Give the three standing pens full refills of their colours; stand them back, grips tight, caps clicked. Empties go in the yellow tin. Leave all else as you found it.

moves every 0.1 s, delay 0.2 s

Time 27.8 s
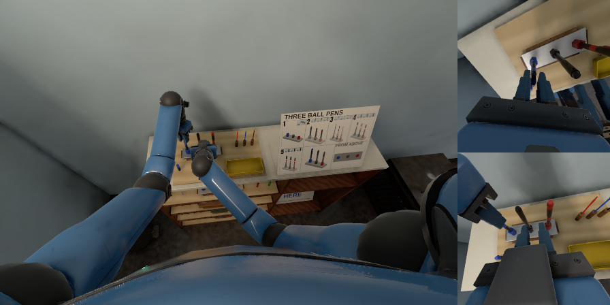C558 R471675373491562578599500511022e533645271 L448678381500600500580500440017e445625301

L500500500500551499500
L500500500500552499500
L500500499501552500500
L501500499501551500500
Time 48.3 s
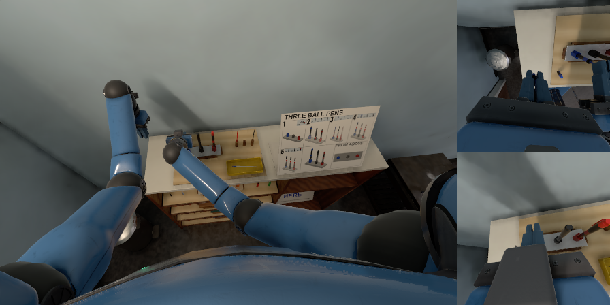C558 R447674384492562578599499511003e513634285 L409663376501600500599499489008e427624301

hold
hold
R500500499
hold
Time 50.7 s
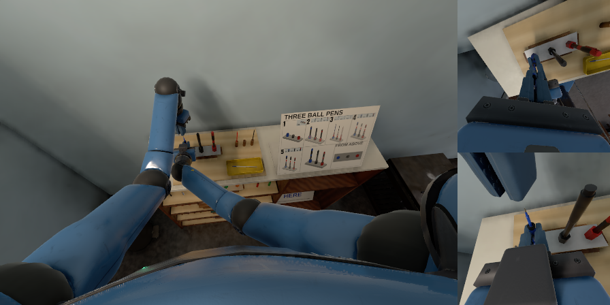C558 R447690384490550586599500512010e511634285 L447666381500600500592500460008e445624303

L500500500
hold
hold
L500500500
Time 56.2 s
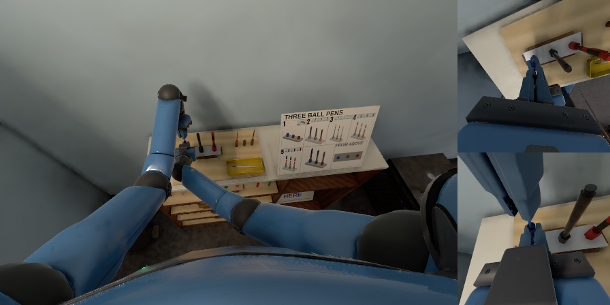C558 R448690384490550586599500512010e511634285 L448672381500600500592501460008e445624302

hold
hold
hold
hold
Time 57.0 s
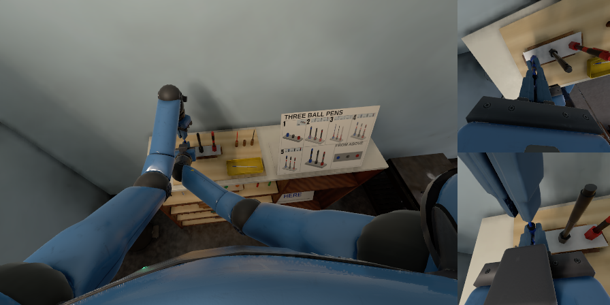C558 R448690384490550586599500512010e511634286 L448672381500600495592498460008e445622305

L499500499509499487500
L499500496519499490500
L500499496521499505500
L502499497515499519500
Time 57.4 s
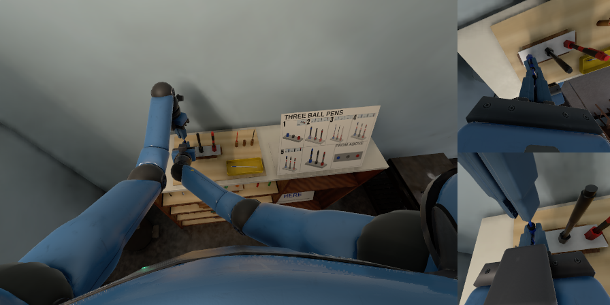C558 R447690384490550586599500512010e511634285 L447672381514599500591488460008e441625301

L504500501498499523500
L503500503485499517500
L501499503489499500500
L498499500498500486500
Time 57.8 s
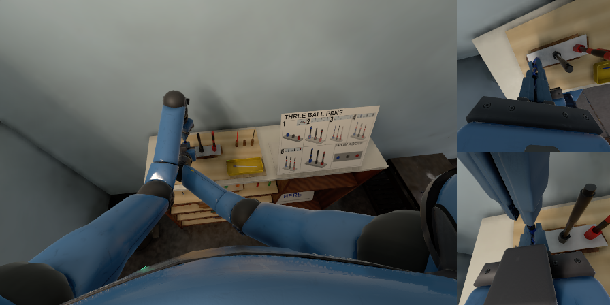C558 R447690384490550586599500512010e511634286 L448672381487599502591513461008e448625301

L497499498501500488500
hold
hold
hold
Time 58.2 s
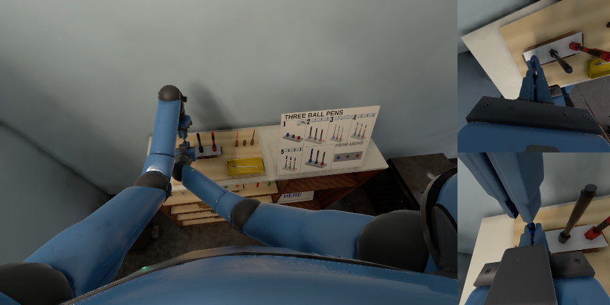C558 R448690384490550586599500511010e512634286 L448672381500600500592500461008e446625302

L501500501
hold
L499501499
L498502499
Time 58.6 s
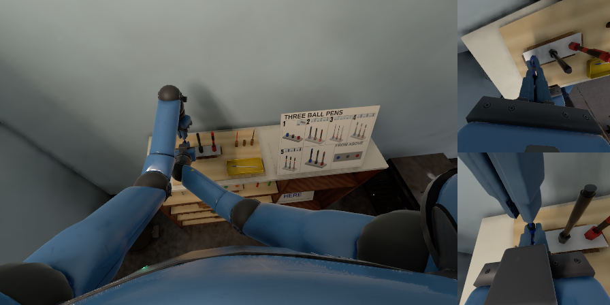C558 R447690384490550586599501512010e511634285 L448672381500600500592500461008e444625302

L499504499
L500505500
L501506501
L501505501
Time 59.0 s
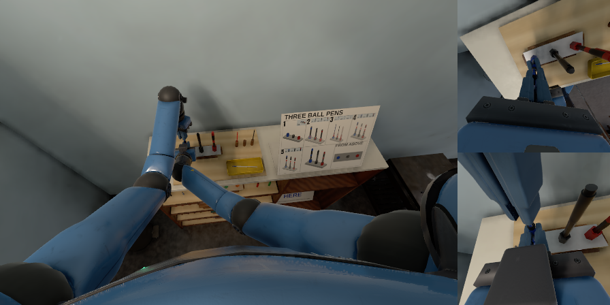C558 R448690384490550586599500512010e511634285 L447674381500600500592500461008e445625302

L500505500
L499505499
L500506499
L500505500
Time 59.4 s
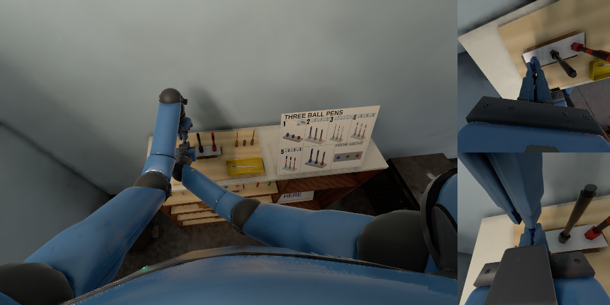C558 R448690384490550586599500512010e511634285 L447676381500600500592500461008e445625302

L500505500
L500500500
hold
hold
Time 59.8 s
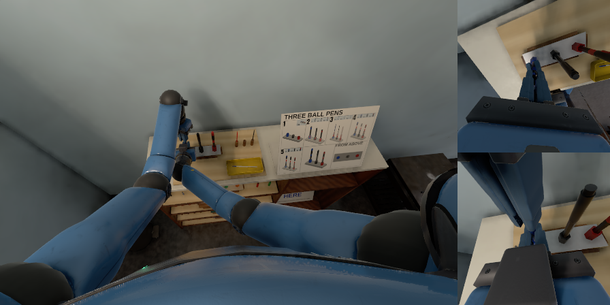C558 R447690384490550586599500512010e511634286 L447677381500600500592500461008e445625302

hold
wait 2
L500500498500501500500
L499500497
L499501501
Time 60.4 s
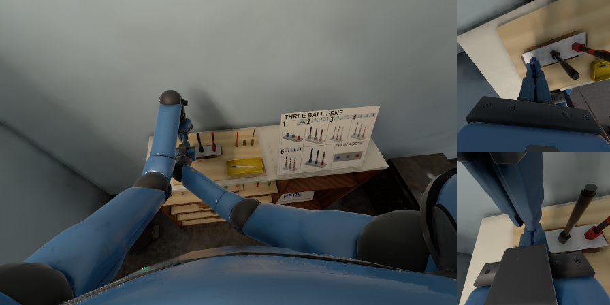C558 R447690384490550586599500512010e511634285 L448677381500600500592500460008e445625301

L500501505
L501500501
L501499496
L499500498
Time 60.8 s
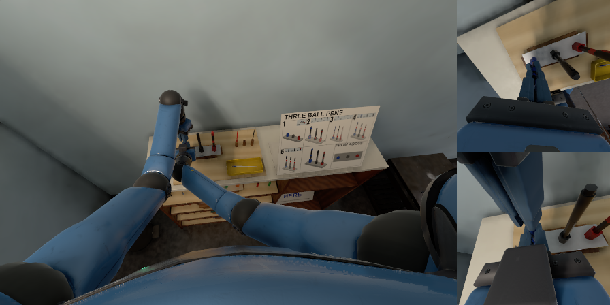C558 R447690384490550586599500512010e511634286 L448678382500600499592500460008e445625302

L496500502
L497501502
L500502501500500500500
L501502500
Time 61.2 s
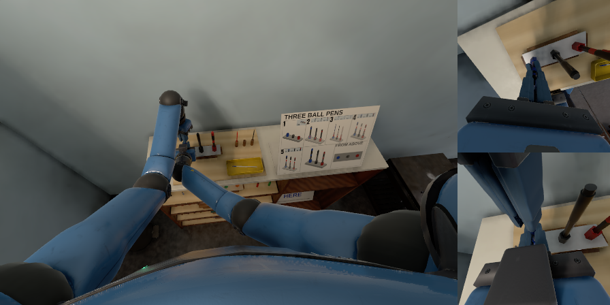C558 R447690384490550586599500512010e511634286 L447678381500600500592500460008e444625302

hold
L500499500
hold
L500499500500503500500
L500500500500522500500
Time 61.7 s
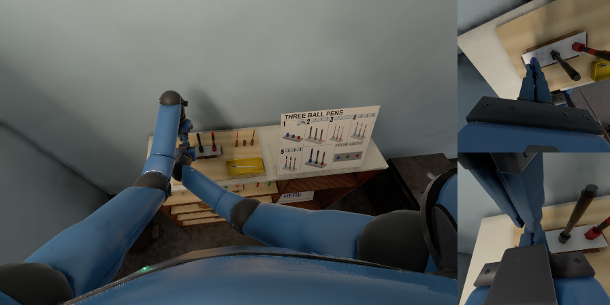C558 R447690384490550586599500512010e511634285 L448678381500600500592500460008e444625302

L500501500500542500500
L500501500501551500500
L499501500501553500500
L499501500500553500500
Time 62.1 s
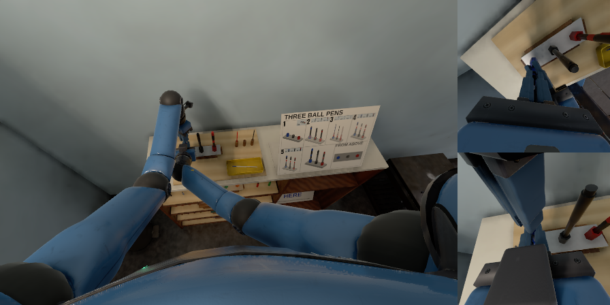C558 R447690384490550586599500512010e511634286 L448678381500600500567499425008e445625302

L499501500500553500500
L499501500500552500500
L499501500500553500500
L499501500500553500500
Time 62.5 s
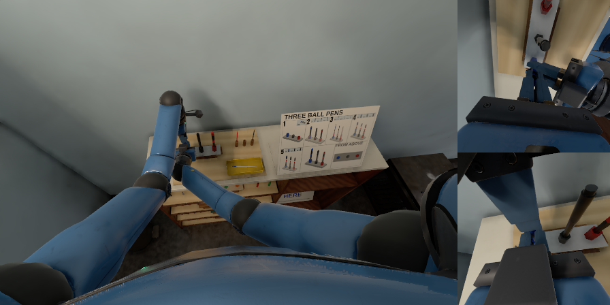C558 R447690384490550586599500512010e511634286 L448678381501600500492500400008e444625302

L499501500501553500500
L499501500501552500500
L500501501500552501500
L500501501500553501500
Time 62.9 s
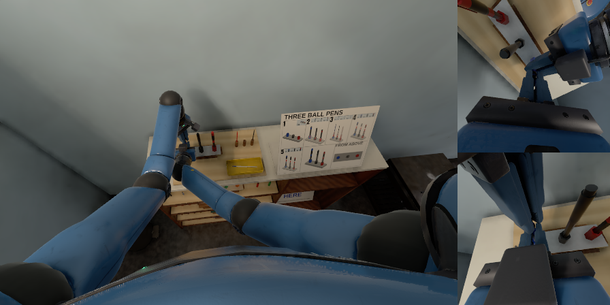C558 R447690384490550586599500512010e511634286 L448678381501600500423501436008e444625301

L500501501501553500500
L499501500501553500500
L499501500500553500500
L499501500500553500500
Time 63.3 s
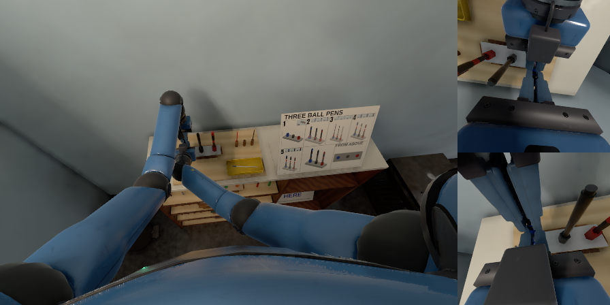C558 R447690384490550586599500512010e511634286 L448678381501600500401501511008e444625302

L500501501501553500500
L500501501501553500500
L500501500500553500500
L500501500500552500500
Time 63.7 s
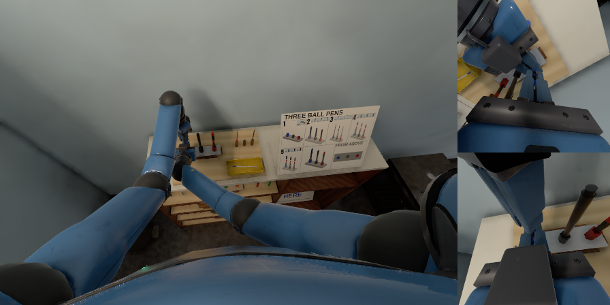C558 R447690384490550586599500512010e511634286 L448678381501600500439501579008e444625302

L500501500501553500500
L500501500501553500500
L500501500500553500500
L500501500500553500500
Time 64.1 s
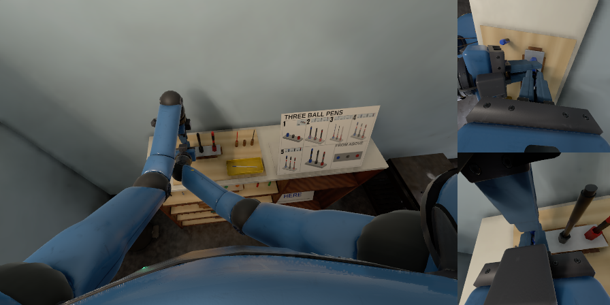C558 R447690384490550586599500512010e511634285 L448678381500600500515500599008e444625302

L500501500501553500500
L500501500501552500500
L500501500500549500510
L499501500500531500508
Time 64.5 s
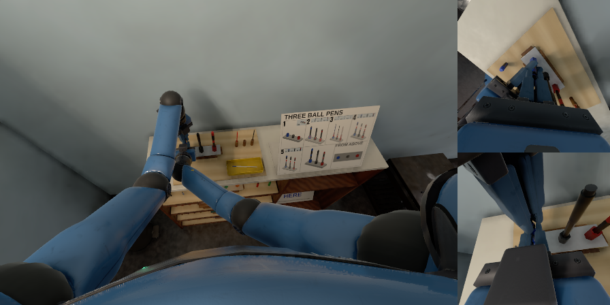C558 R447690384490550586599500512010e511634285 L448679381500600500581500558008e445625301

hold
hold
L500500500
L501499500500500500500
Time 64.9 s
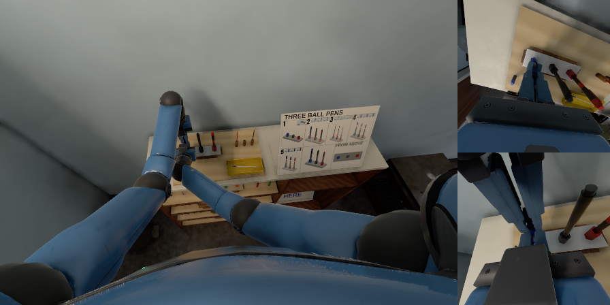C558 R447690384490550586599500512010e511634285 L447679381500600500597500525019e444625301

L501499500500496500500
L500500500500477500500
L500500500500457500500
L500500500500449500500
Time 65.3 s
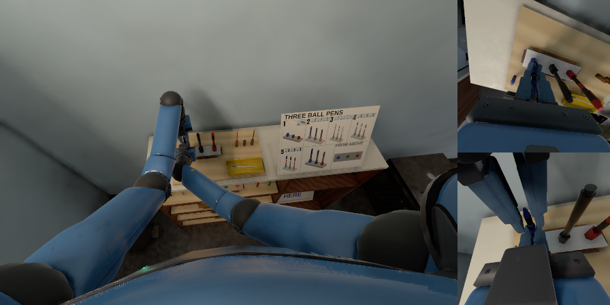C558 R448690384490550586599500512010e511634285 L448679381500600500595500531016e444625302

L500499500500447500500
L500499500500446500500
L500500499500446500500
L500500499500446500500
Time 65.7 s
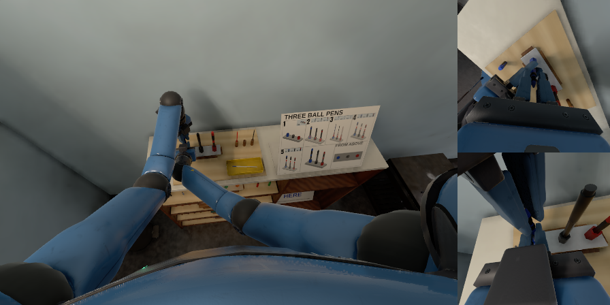C558 R448690384490550586599500512010e511634285 L447679381500600500546500589016e444625301

L500500500499446500500
L500499500499447500500
L500499500500447500500
L500500500500447500500
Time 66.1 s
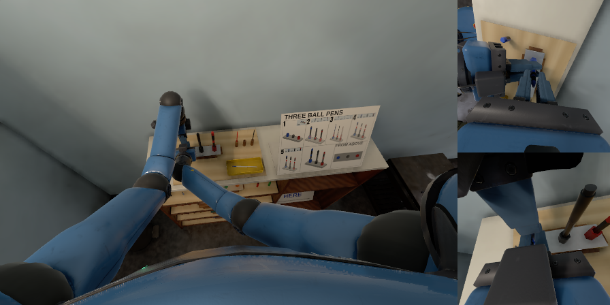C558 R448690384490550586599500512010e511634285 L447679381500600500467500594016e444625302

L500500500500446500500
L500500500500446500500
L500500500500446500500
L500500500500446500500
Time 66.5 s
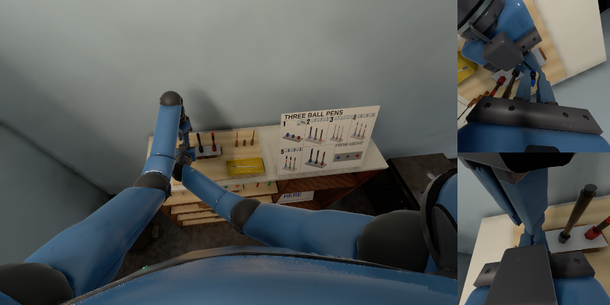C558 R448690384490550586599500512010e511634285 L447679381500600500409500541016e444625302

L500499500500447500500
L500499500500447500500
L500500500500446500500
L500500500500446500500
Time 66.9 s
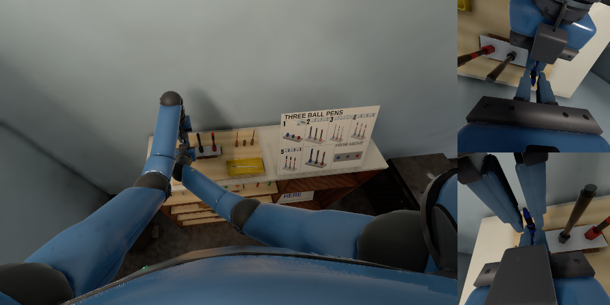C558 R448690384490550586599500512010e511634285 L447679381500600500408500462016e444625302

L500500499500447500500
L500500499500447500500
L500500500500446500500
L500499500500446500500
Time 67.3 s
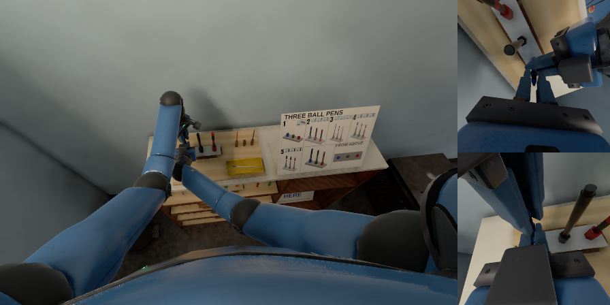C558 R448690384490550586599500512010e511634285 L447679381500600500464500407016e444625301

L500499500500446500500
L500500500500446500500
L500500500500447500500
L500500500500447500500
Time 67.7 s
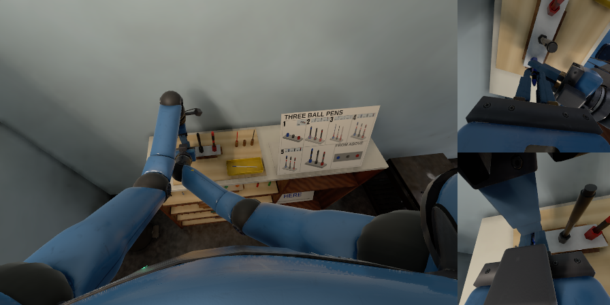C558 R448690384490550586599500512010e511634285 L447679381500600500544500410016e444625302

L500499500500450500500
L500499500500469500500
L500500500500489500500
hold
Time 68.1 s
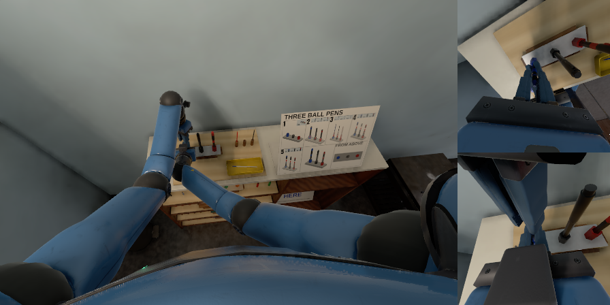C558 R448690384490550586599500512010e511634285 L447678381500600500593500464016e444625302

L501500500500500500483
hold
hold
hold
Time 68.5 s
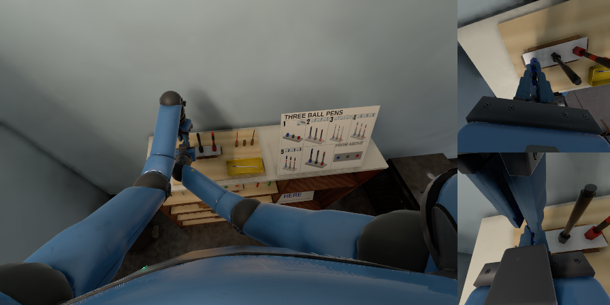C558 R448690384490550586599500512010e511634285 L448679381500600500595500468016e445625302

hold
hold
hold
hold
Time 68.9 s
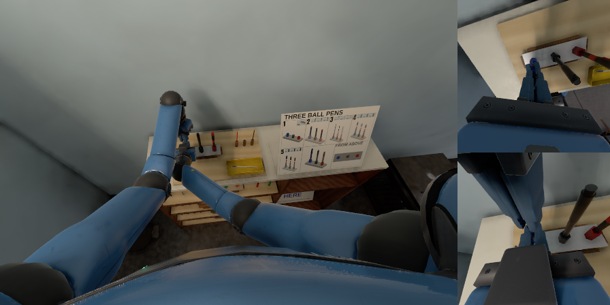C558 R447690384490550586599500512010e511634285 L448679381500600500595500468008e445625302

L499499500500523500500
L499499500501546500500
L499500500501553500500
L499500500500553500500
L499499500500554500500
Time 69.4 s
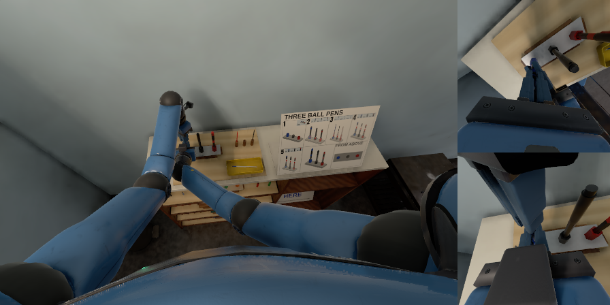C558 R447690384490550586599500512010e511634285 L448679381501600500564500424008e444625301

L499500500500554500500
L499500500501554501500
L499499500501554501500
L499500500500553500500
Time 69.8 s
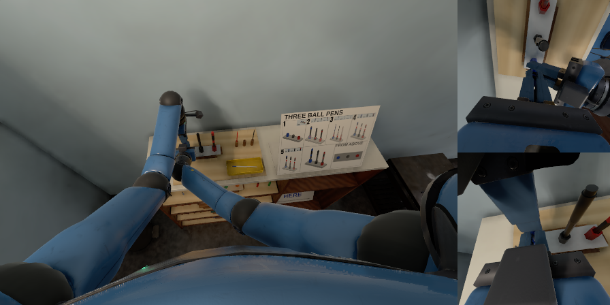C558 R447690384490550586599500512010e511634285 L448679381501600500489500401008e444625301

L499500501500553500500
L499499501501554500500
L499500501501554500500
L499500501501554500500
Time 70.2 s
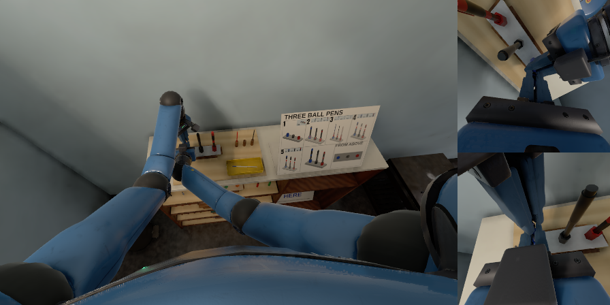C558 R447690384490550586599500512010e511634286 L448679381501600500420500440008e444625302

L499500501501554500500
L499500501501554501500
L500500501501554501500
L500500501501554500500
